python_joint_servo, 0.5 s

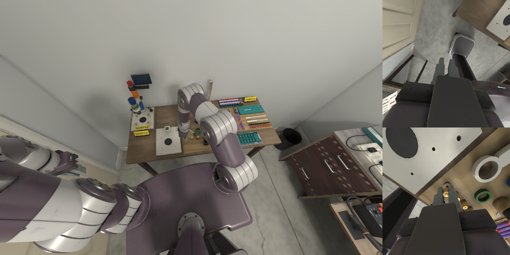R joints -15 54 28 87 0 12 -37, 426 -92 55, -1 0 -100, 79 -62 0, 15. L joints 47 -4 7 132 0 45 -39, 231 371 378, 0 0 -100, 14 -99 0, 13. Torso joints 882. Base. Camera 7 -18 892, 50 -14 -86, -27 -96 0
right.servo_j([-0.257, 0.942, 0.480, 1.518, 0.005, 0.207, -0.652])
right.gripper.move(0.015)
left.servo_j([0.822, -0.065, 0.121, 2.305, 0.007, 0.777, -0.686])
left.gripper.move(0.013)
torso.move(0.882)
base.move(0.000, 0.000, 0.000)

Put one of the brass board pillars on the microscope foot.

right.servo_j([-0.445, 1.052, 0.349, 1.309, 0.008, 0.439, -0.466])
right.gripper.move(0.001)
left.servo_j([0.821, -0.065, 0.121, 2.305, 0.007, 0.777, -0.685])
